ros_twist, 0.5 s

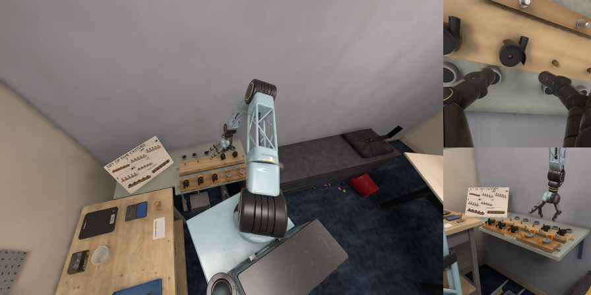R 699 -210 971, 7 17 -98, 0 98 17, 64, tips 0 -45 176, 30 119 162, 0 42 178, -30 125 157. Base. Camera 6 169 2048, 54 -28 -79, -47 -89 0

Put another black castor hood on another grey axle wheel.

twist: {linear: {x: -0.006, y: 0.007, z: -0.101}, angular: {x: -0.10, y: -0.10, z: 0.00}}
gripper: {position: 0.061}
thumb: {thumb_x: 0.000, thumb_y: 0.005, thumb_z: 0.000}
index: {index_x: 0.000, index_y: 0.000, index_z: 0.000}
middle: {middle_x: 0.000, middle_y: -0.004, middle_z: 0.000}
ring: {ring_x: 0.000, ring_y: 0.000, ring_z: 0.000}
cmd_vel: {linear: {x: 0.000, y: 0.000}, angular: {z: 0.000}}
